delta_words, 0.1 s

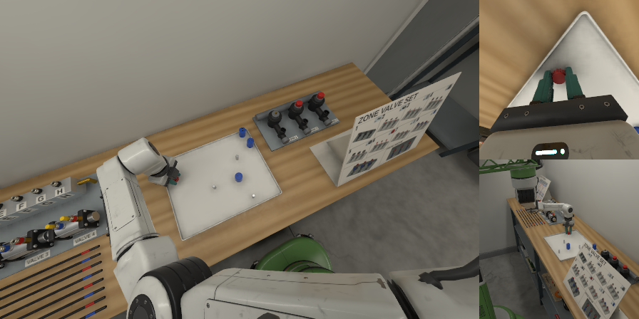R -257 609 167, 0 100 0, 24 0 97, 27. Base. Head -28 68. Camera 630, 0 93 37, 100 0 0

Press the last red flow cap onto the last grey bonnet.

R up 18 tipaway 0 close 26 B500500500 E500499
